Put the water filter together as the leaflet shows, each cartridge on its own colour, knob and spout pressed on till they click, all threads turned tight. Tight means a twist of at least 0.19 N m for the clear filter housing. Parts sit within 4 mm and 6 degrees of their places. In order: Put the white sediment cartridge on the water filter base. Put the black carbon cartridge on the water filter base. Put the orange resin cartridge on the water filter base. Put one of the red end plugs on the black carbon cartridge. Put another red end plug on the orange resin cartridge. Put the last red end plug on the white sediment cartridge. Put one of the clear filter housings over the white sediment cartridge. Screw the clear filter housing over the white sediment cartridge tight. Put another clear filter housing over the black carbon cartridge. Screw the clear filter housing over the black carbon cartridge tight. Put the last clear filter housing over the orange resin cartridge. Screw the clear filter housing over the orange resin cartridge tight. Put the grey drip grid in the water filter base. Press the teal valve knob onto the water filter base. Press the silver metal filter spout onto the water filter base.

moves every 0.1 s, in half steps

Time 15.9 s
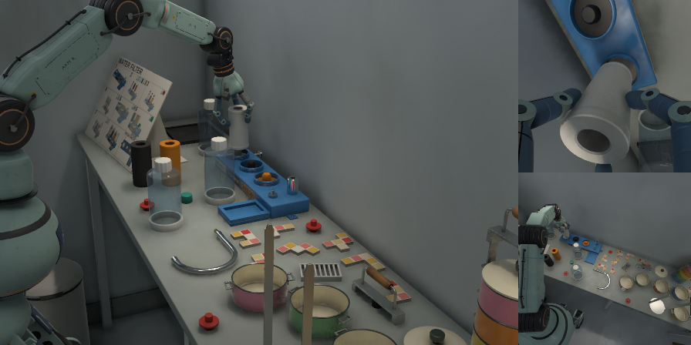C523 R483650718522597513416512553052t500465646i527517645m469516646e415562649

R499534509495500504500
R499534503496500501500
R500528500i480489491m519487492
R500516500
hold
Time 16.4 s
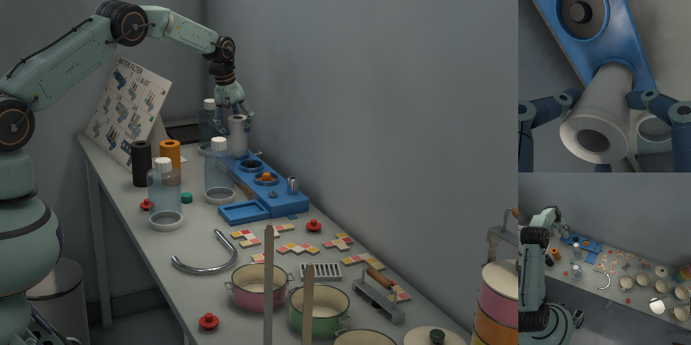C523 R483659719519598509416512553052t500465646i526517645m469515646e416568652

R500500500
hold
Rt500513496i485492494m515490495
Rt500504499i495497499m505497499
R500498500t500499500i501500500m499500500
R500496500t500497500i503501500m498501500
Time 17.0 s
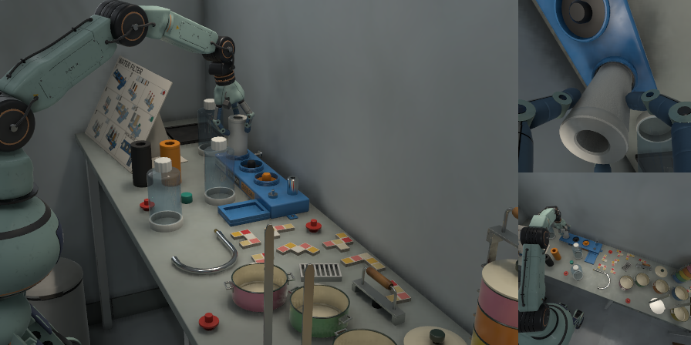C523 R483658719519598509416512552054t500464647i527518645m467516646e416568652

R500490500t500495500i504502500m497502500
R500468500t500491500i511505501m493506500
R497446499t500494500i508503501m496505500
R492440496502504499500t500491500i511505501m493506500
R483446493506506498500t500494500m495504500
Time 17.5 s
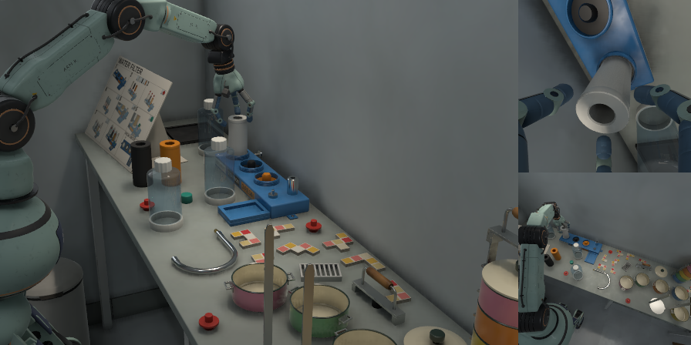C523 R482648719520598510416511554074t500454647i538522646m461522646e414563650

R461456483512510498500i506503500m496503500
R439466473520514496500i503501500
R419478463524516497500
R408488460525516498500
R403496459520516502500
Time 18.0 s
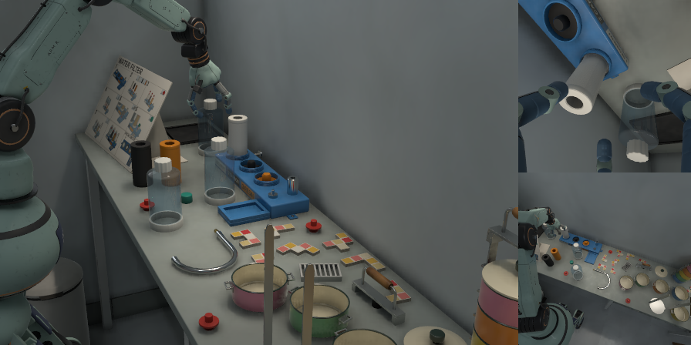C523 R468640713525594523423505564084t500450647i543525646m457524646e401540637

R399502459514516506500
R398508457509516510500
R402510455504516513500
R404514455499516515500
R402518455495516518500
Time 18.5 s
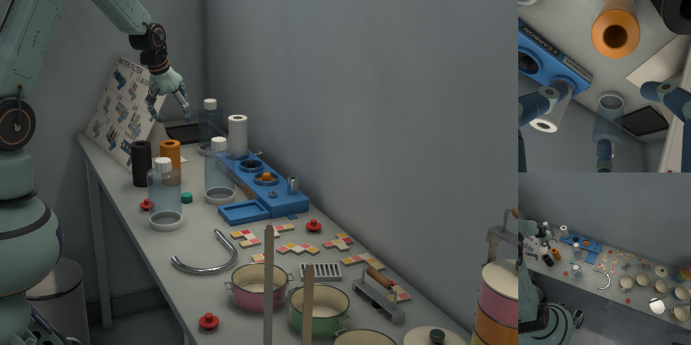C523 R438641700522593528436492576084t500450647i543525646m457524646e388527625

R403522457491518519500
R408524460488518521500
R425528467487516519500
R446530475490514516500
R470520486495508510500
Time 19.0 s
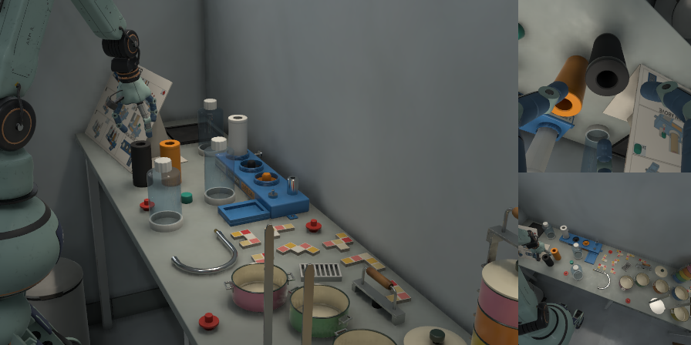C523 R416648689511598518451490586084t500450647i543525646m457524646e382525623

hold
R500502500498500501500
hold
hold
R500524500t500505500i496498500m505498500
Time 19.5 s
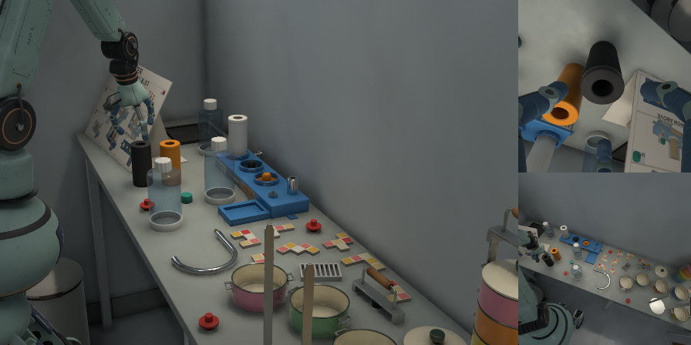C523 R415649689510598516452490587084t500450647i543525646m457524646e383525623

R500548500
R501562502t500505500i496497500
R501562502t500505500i496497500m504497500
R500552500t500505500i496498500m504497500
R500538500t500505500i496498500m504497500
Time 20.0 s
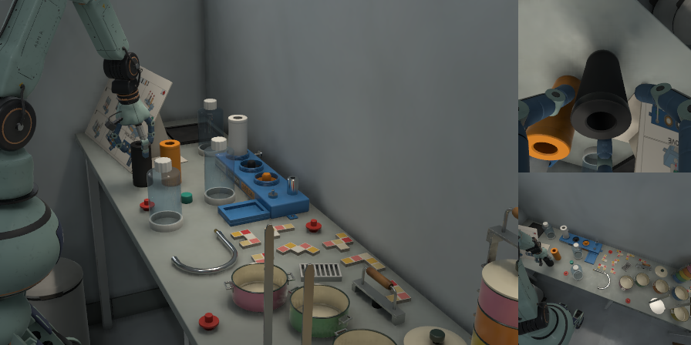C523 R415664689510598516452491587069t500458647i537521646m463521646e388531633

R500520500t500505500i496498500m504498500
Rt500505500i496498500m504498500
Rt500501500i496498500m504498500
Rt500499500i496498500m504498500
Rt500498500i496498500m504498500
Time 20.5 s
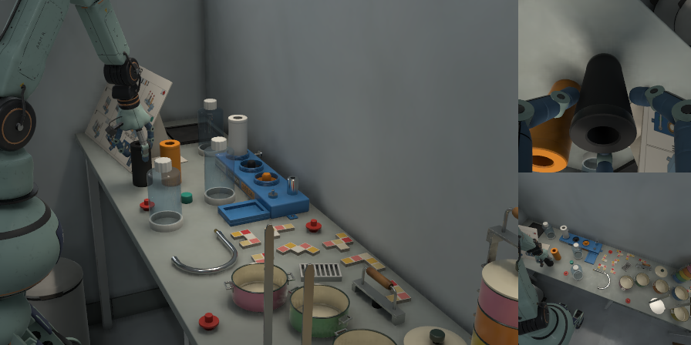C523 R415666689510598516452490587058t500462647i532518647m469518646e389532634

Ri496498500m504498500
Ri496497500m499500500
R499496498t500504499i496498499m504498499
R499476498t500511498i488493496m512493496
R501452502t500516495i481490492m520489492
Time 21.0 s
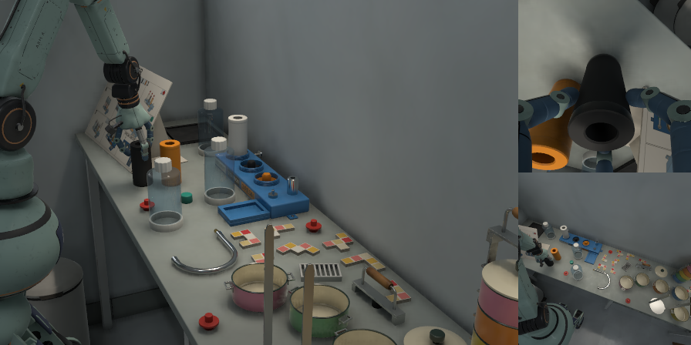C523 R415665689510598516452491587055t500462646i529516647m470517647e388531633

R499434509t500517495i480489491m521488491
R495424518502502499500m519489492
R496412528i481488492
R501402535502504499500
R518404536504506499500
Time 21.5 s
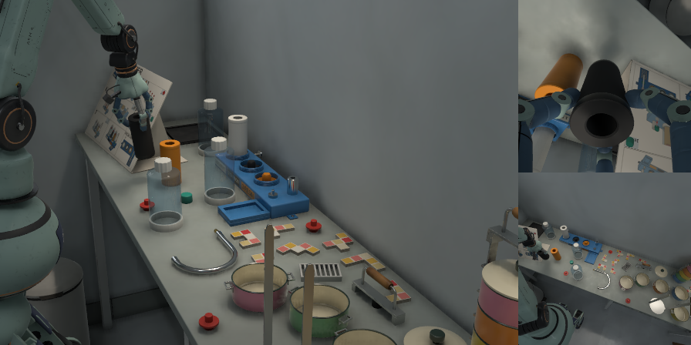C523 R414642695511598517453490588051t500464646i528516646m472516646e381524623

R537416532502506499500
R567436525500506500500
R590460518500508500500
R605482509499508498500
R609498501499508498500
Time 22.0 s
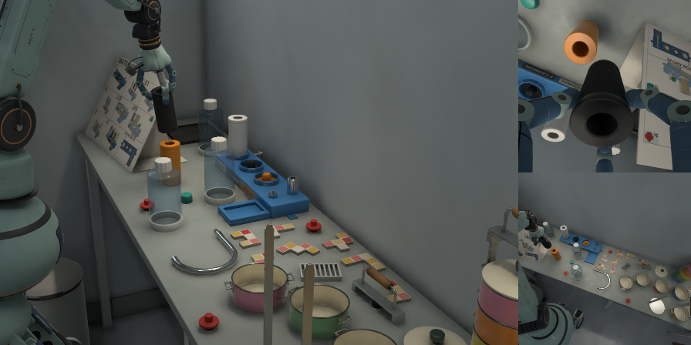C523 R433628701512598517459489591051t500464646i528516646m472516646e385526624

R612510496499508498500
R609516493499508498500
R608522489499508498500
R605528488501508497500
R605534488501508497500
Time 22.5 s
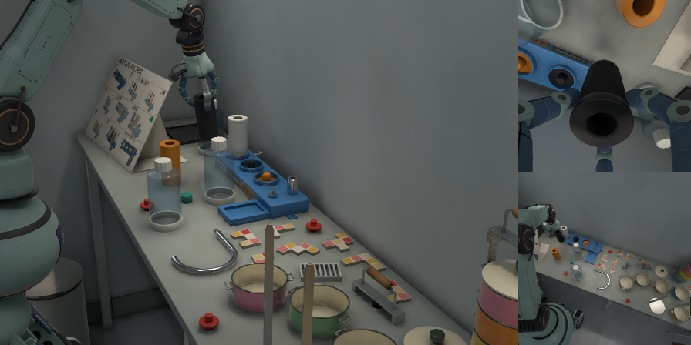C523 R463633699513598516466489593051t500464646i528516646m472516646e400536631

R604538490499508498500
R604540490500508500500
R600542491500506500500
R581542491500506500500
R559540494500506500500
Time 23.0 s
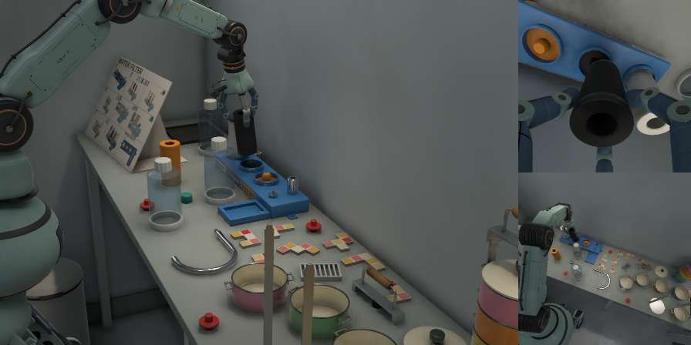C523 R490644697513598514472490595051t500464646i528516646m472516646e418553636

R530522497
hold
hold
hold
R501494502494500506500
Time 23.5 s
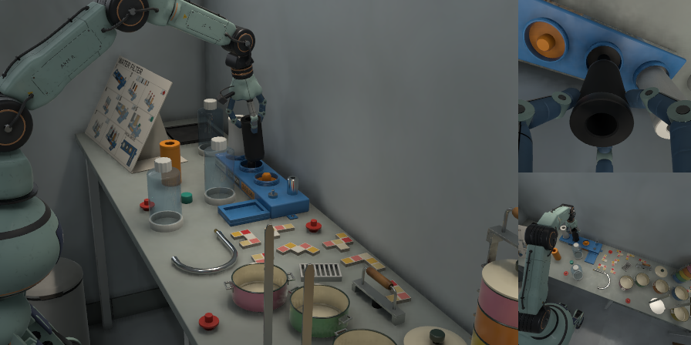C523 R494647696513598514473490596051t500464646i528516646m472516646e420556637

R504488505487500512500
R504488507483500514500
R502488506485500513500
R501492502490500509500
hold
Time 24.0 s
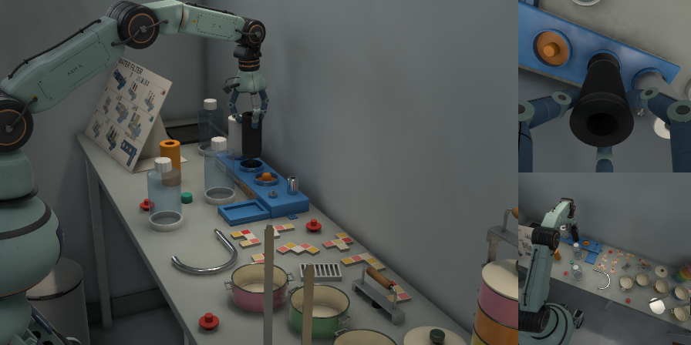C523 R494644697502600502474498596051t500464646i528516646m472516646e425568642

hold
hold
R500524500
R500546500
R500550500
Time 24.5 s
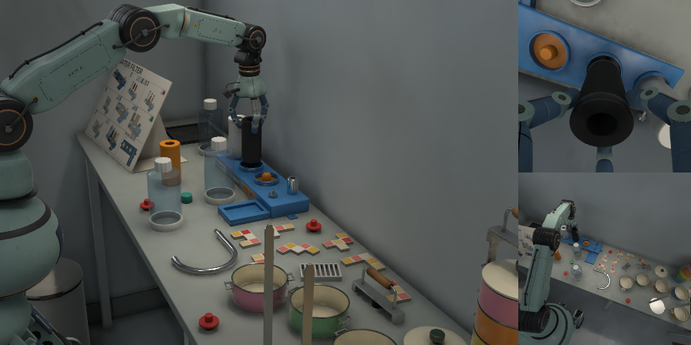C523 R494650697502600502474498596051t500464646i528516646m472516646e426569643

R500538500
R499522498
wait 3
Rt500508498i490494497m510495497
R500500500t500501500i499500500m501500500
R500498500t500498500i502501500m498501500
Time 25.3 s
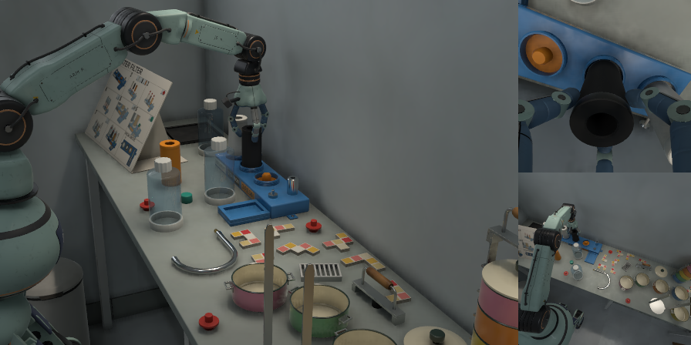C523 R494655697502600502474498597053t500463646i528516646m471516646e426571643

R500492500t500496500i503502500m497502500
R498468501t500491500i509505500m491505500
R498446501t500498500i504502500m496502500
R494442500501500497500t500490500i511507500m489506500
R484454501503500497500t500494500
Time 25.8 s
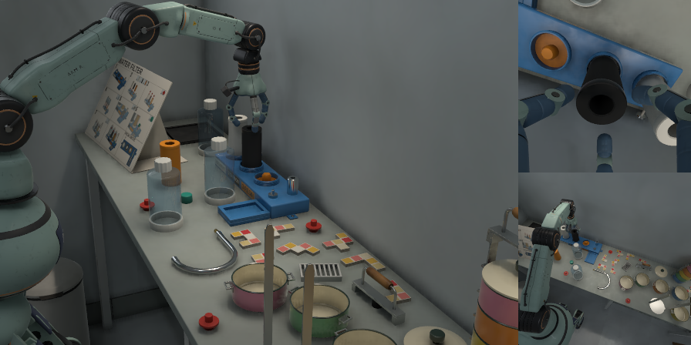C523 R493646697503600503474498596070t500455646i536521646m464521646e424567642

R465466503508498491500
R446482500510498486500
R426492498514498483500t500499500
R411496499517498482500
R400500496515496487500
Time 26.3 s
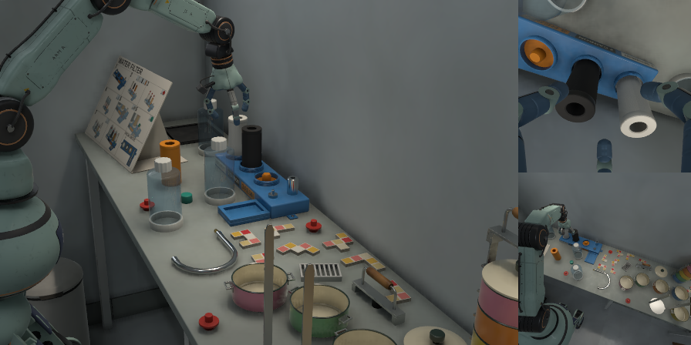C523 R478640697516598514472491596084t500450646i543525646m457525646e409544634

R393508492510496493500
R393514488506496498500
R394518483501496504500
R396520483496496508500
R400524483493496511500
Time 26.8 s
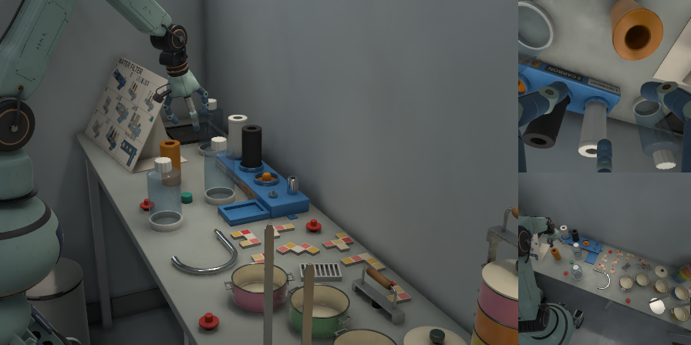C523 R449644694517597519468487594084t500450646i543525646m457525646e394531627

R416528487493498511500
R438528490494498508500
R467520494
hold
hold
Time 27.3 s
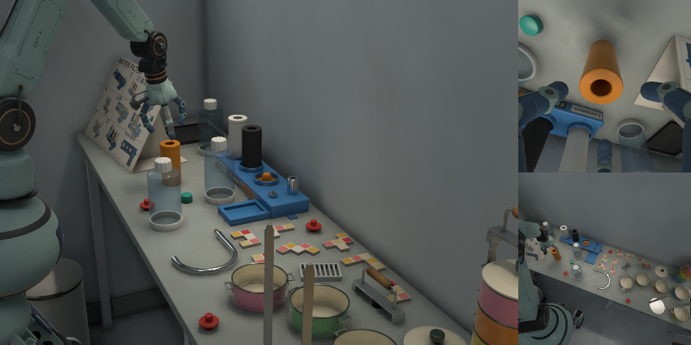C523 R435649691512598515467489594084t500450646i543525646m457525646e391529627

hold
R502524499t500505500i496497500m505498500
R502548499499500503500
R502562499t500505500i496497500m505498500
R502564499t500505500i496498500m504497500
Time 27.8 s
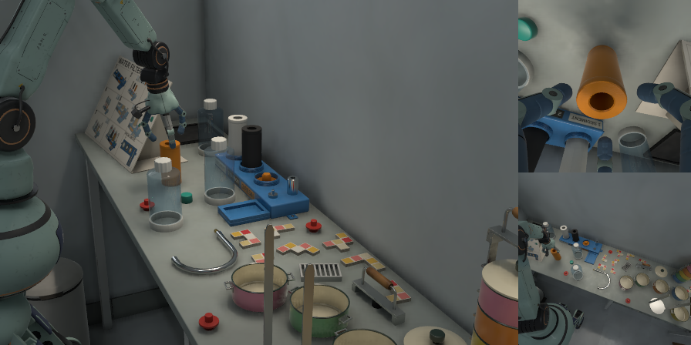C523 R435658691511598515467490594075t500455646i539523646m461523646e394533632

R500554500t500505500i496498500m504497500
R498538501t500505500i496498500m504497500
R500518500t500505500i496498500m504498500
R500506500t500505500i496498500m504498500
R500500500t500500501i496498500m504498500
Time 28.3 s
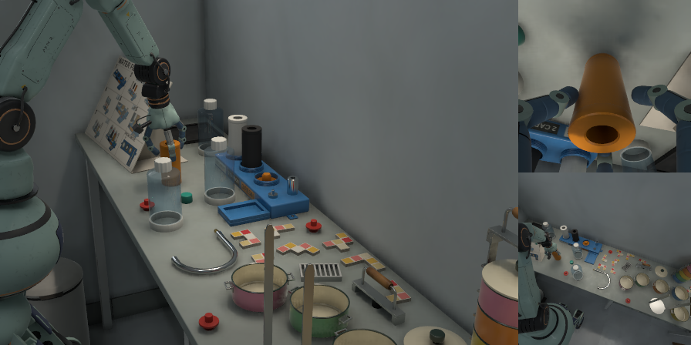C523 R435666691511598515468490594063t500461647i535520646m466519646e398537636

Rt500499500i496498500m504498500
Rt500498500i496498501m504498501
Ri496498500m499500500
Ri496497500
Rt500502499i498499499m503499499
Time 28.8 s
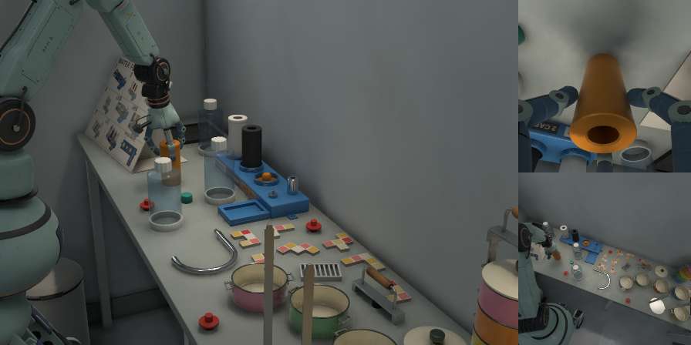C523 R435666691511598515468490594058t500461647i529517647m468518647e398537636

Rt500509498i490494497m512494497
Rt500515496i483490493m519489493
Rt500517495i479488491m522487491
hold
R500496500
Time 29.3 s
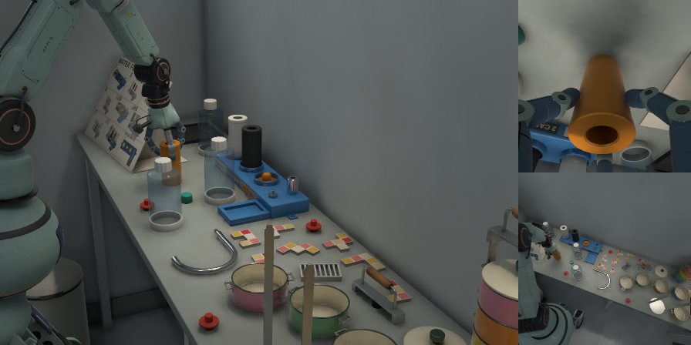C523 R435666691511598515468490594052t500464646i528515646m471517646e398537636

R500474500m520488492
R502450499
R512436498502502499500
R526430496501504497500
R545418496501506497500
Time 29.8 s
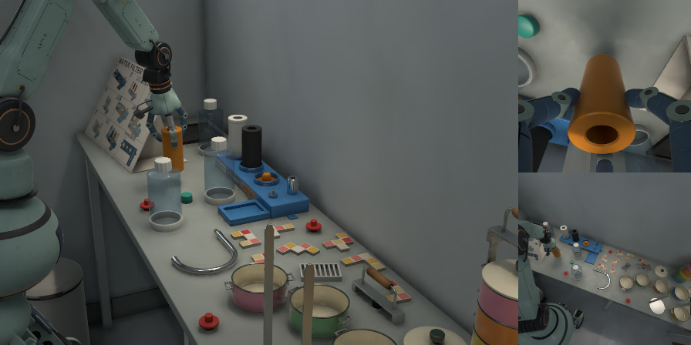C523 R438654691512598515469489594052t500464646i528515646m471517646e394532630

R559412494501508497500
R570414490501508497500
R577422490500508500500
R584428488500508500500
R589434482500508500500i479490491
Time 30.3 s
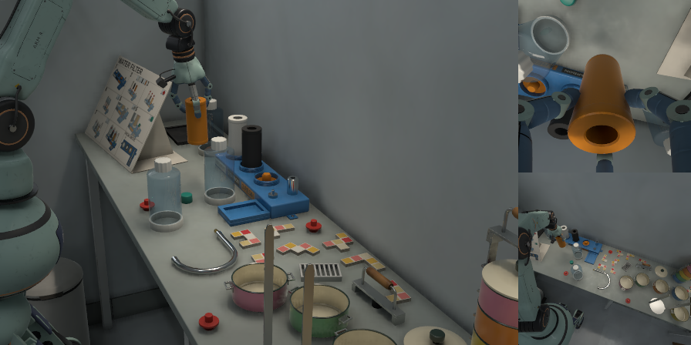C523 R458632689514598515476488596052t500464646i528515646m471517646e395530624

R594444472499510498500
R596456465499510498500
R597472457499508498500
R594494453499508498500
R591524455499510498500
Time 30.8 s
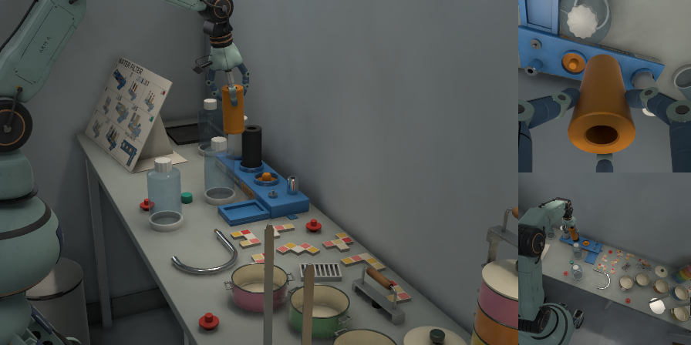C523 R484622679515598514483489598052t500464646i528515646m471517646e406535623

R583550463499508498500
R574574475498506501500
R563586486499506503500
R547586496
R531572499500502500500
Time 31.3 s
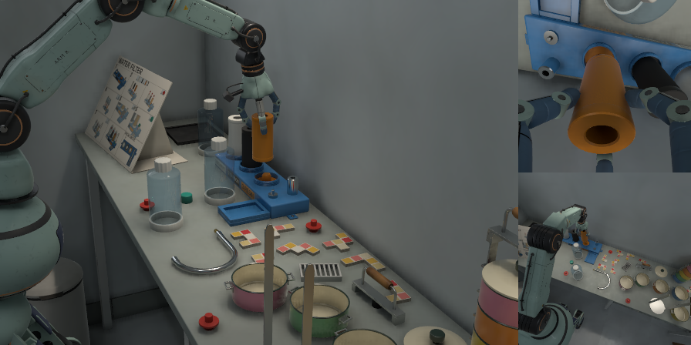C523 R503642673514598512489489599052t500464646i528515646m471517646e422550626

R515540500
R504512501
hold
R498498501
hold
hold
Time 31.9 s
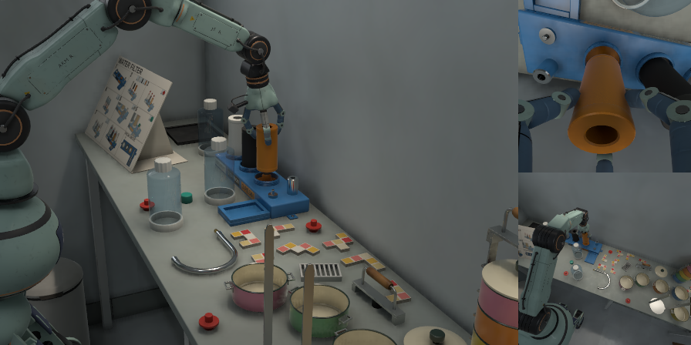C523 R505647673514598512490489599052t500464646i528515646m471517646e424553627

R500522500
R503544501499502503500
R503546501
R501534502500500500500
R498518501i479491492
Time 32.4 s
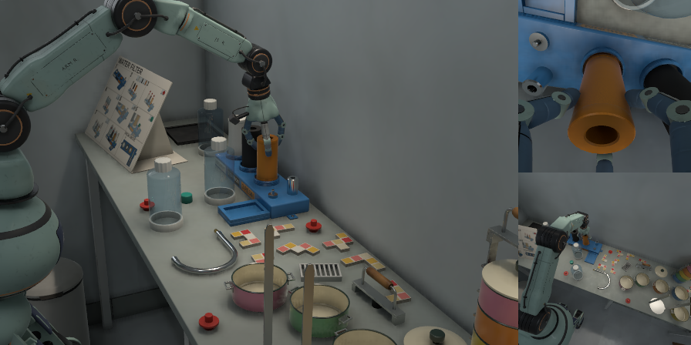C523 R505656673513598511490490599052t500464646i528515646m471517646e427557628

hold
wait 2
R500500500t500508498i489495497m510494497
Rt500499500i500499500m501500500
R500496500t500498500i502501500m498501500
R500490500t500496500i503502500m497502500
